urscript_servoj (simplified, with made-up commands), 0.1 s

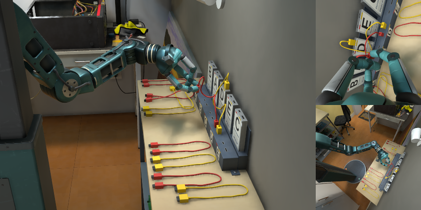R joints 48 23 78 -88 -66 -99, 278 -525 158, -31 -74 -60, 27 54 -80, 17, tips 0 22 124, 12 7 150, -12 7 151. Torso joints 670. Base. Camera -807 -291 688, 87 -9 -48, -10 -99 0
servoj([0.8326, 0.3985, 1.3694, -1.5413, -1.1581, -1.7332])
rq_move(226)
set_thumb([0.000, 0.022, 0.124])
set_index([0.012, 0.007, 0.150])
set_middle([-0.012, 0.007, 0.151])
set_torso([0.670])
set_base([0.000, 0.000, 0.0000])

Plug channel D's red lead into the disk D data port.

servoj([0.9102, 0.4047, 1.4103, -1.5062, -0.9214, -1.7781])
rq_move(251)
set_index([-0.009, -0.005, 0.136])
set_middle([0.009, -0.005, 0.137])
set_base([0.000, 0.000, -0.0001])
